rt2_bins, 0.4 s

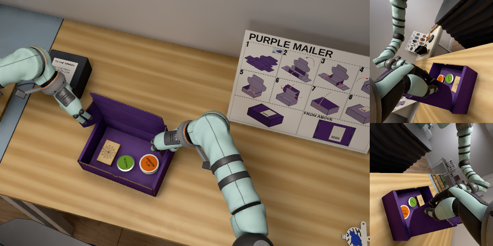R 460 -139 176, 14 18 -97, -41 90 11, 0, tips 16 40 103, 18 51 103, 2 44 107. L 460 93 175, 13 -18 -98, 40 91 -11, 0, tips 14 -40 103, 18 -51 103, 2 -47 108. Base. Camera 83 -366 1346, 36 16 -92, 38 -92 -1

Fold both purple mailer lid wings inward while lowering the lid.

0 125 138 127 139 129 71 253 127 128 128 128 128 128 128 127 127 124 118 127 116 129 184 255 127 128 128 128 128 128 128 130 126 128 128 128
